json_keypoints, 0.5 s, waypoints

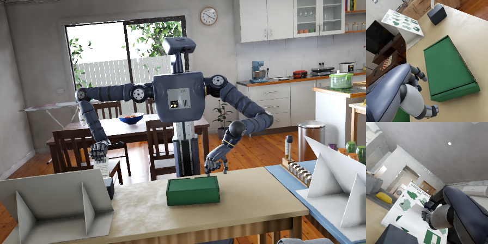R 346 -412 179, 83 13 -54, 53 8 84, 0, tips 15 44 122, 20 54 125, 4 54 125, -12 52 120, -28 53 109. L 514 163 132, 0 0 -100, -22 98 -1, 41, tips 15 -8 124, 15 -85 125, 6 -43 74, -10 -40 66, -21 -39 60. Base. Camera 1801 112 659, -98 -6 -21, -4 99 -9
{"right": {"points": [245.9, -427.4, 244.3, 340.4, -413.2, 171.0, 351.1, -411.6, 187.8], "thumb": [15.2, 43.7, 122.5], "index": [19.8, 53.7, 124.9], "middle": [4.4, 54.3, 124.5], "ring": [-12.2, 52.4, 120.3], "little": [-27.5, 53.0, 109.2]}, "left": {"points": [513.6, 163.8, 251.5, 507.3, 192.9, 131.4, 520.7, 133.6, 131.7], "thumb": [14.9, -8.4, 124.1], "index": [14.6, -85.1, 125.0], "middle": [6.4, -43.3, 74.0], "ring": [-10.0, -40.3, 66.2], "little": [-21.0, -38.6, 59.6]}, "base": [0.0, 0.0, 0.000]}

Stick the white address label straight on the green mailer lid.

{"right": {"points": [291.4, -304.6, 254.6, 380.7, -295.4, 174.3, 392.6, -293.7, 190.3], "thumb": [17.3, 57.2, 116.7], "index": [20.0, 43.4, 120.5], "middle": [4.9, 49.0, 122.2], "ring": [-12.2, 52.2, 120.2], "little": [-27.4, 52.9, 109.2]}, "left": {"points": [510.2, 154.5, 243.7, 502.6, 184.1, 123.7, 517.4, 125.3, 123.6], "thumb": [14.9, -8.5, 124.1], "index": [14.7, -84.9, 125.0], "middle": [6.3, -43.5, 73.5], "little": [-20.7, -38.7, 59.7]}, "base": [0.0, 0.0, 0.001]}
